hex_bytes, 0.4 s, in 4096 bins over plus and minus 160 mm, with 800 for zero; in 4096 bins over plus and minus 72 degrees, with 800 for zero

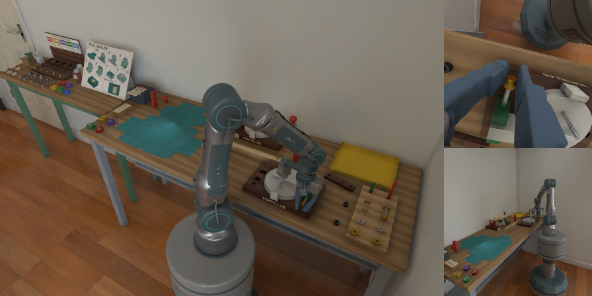R 276 921 802, -3 100 -5, -83 0 56, 16. Base. Camera 987, -1 62 78, 100 2 0

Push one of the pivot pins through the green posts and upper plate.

7D28007FA800800800FFF800800800
